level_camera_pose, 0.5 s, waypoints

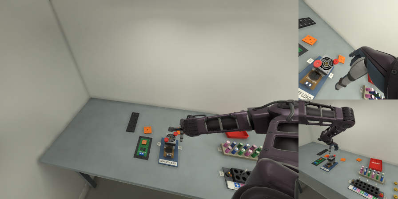R 169 571 391, 0 100 0, 18 0 98, 68, tips 13 -10 103, 15 89 104, 3 52 93, -10 55 97, -21 66 92. Base. Camera 758, 0 66 75, 100 0 0
R542643348500600500518500598068t500500500i500500500m500500500r500500500l500500500 B500500500

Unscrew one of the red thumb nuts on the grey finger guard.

R542643348500600500517500598058t500504500i498495501m502484469r502478460l503467458
